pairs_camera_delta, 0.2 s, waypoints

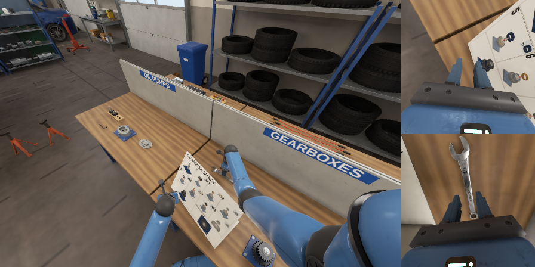R 170 256 983, 0 71 71, 64 -54 54, 36. L -168 334 807, -12 18 98, 98 -16 15, 30. Base. Camera 947, 0 -70 -71

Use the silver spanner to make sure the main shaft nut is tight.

R: position x=+0 y=+6 z=+7 rotation rx=+0.3 ry=+0.0 rz=+0.0 | L: position x=+0 y=+0 z=+0 rotation rx=-0.5 ry=+0.3 rz=+0.5 | base forward=+0 left=+0 turn_left=+0.0
